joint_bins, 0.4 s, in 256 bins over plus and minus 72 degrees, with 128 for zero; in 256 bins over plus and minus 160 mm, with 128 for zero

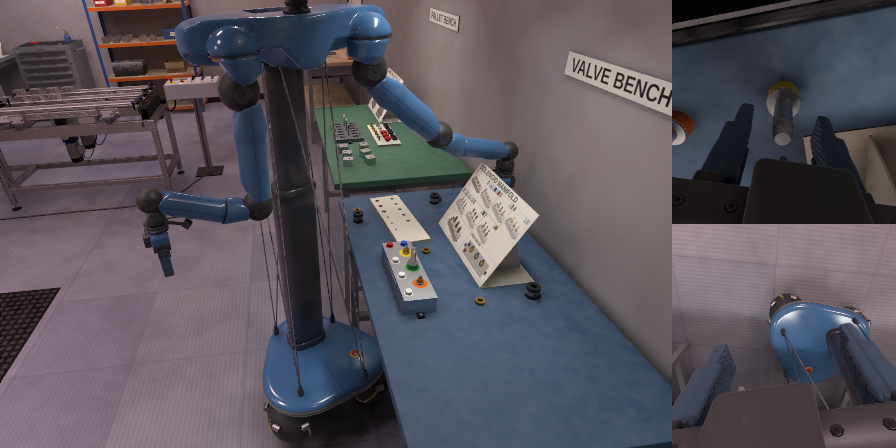R joints 97 -7 120 0 -113 0, 43 -513 153, 0 0 -100, -99 12 0, 94. L joints 76 41 37 0 -78 -29, 220 763 69, -1 -1 -100, 73 -69 0, 53. Torso joints 845. Base. Camera 1294 -594 959, -75 41 -52, 50 87 -3

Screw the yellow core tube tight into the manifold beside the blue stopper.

128 128 128 128 128 128 255 128 129 125 128 130 128 143 128 128 128 128
